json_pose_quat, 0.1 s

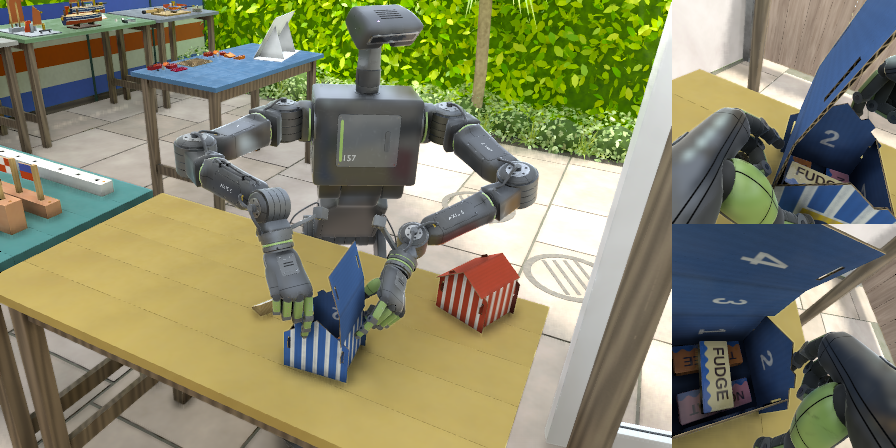R 612 -203 906, -8 -2 -100, 92 38 -8, 49, tips 15 3 124, 15 90 125, 6 44 74, -10 40 66, -21 39 60. L 587 -83 876, 17 -74 -65, -98 -16 -8, 50, tips 15 -2 124, 15 -91 126, 6 -44 74, -10 -40 66, -21 -39 60. Base. Camera 1516 -239 1578, -88 10 -46, 9 99 5
{"right": {"position": [0.612, -0.203, 0.906], "rotation": [0.028, -0.556, -0.830, 0.031], "gripper": 0.049, "thumb": [0.015, 0.003, 0.124], "index": [0.015, 0.090, 0.125], "middle": [0.006, 0.044, 0.074], "ring": [-0.010, 0.040, 0.066], "little": [-0.021, 0.039, 0.060]}, "left": {"position": [0.587, -0.083, 0.876], "rotation": [0.241, 0.681, -0.603, 0.339], "gripper": 0.050, "thumb": [0.015, -0.002, 0.124], "index": [0.015, -0.091, 0.126], "middle": [0.006, -0.044, 0.074], "ring": [-0.010, -0.040, 0.066], "little": [-0.021, -0.039, 0.060]}, "base": [0.000, 0.000, 0.000]}

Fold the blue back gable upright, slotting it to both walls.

{"right": {"position": [0.620, -0.206, 0.907], "rotation": [0.027, -0.555, -0.831, 0.032], "index": [0.016, 0.088, 0.125], "middle": [0.006, 0.043, 0.075]}, "left": {"position": [0.582, -0.079, 0.876], "rotation": [0.241, 0.681, -0.602, 0.339], "gripper": 0.048, "thumb": [0.016, -0.004, 0.125], "index": [0.015, -0.090, 0.126], "middle": [0.006, -0.044, 0.075], "little": [-0.021, -0.039, 0.059]}}
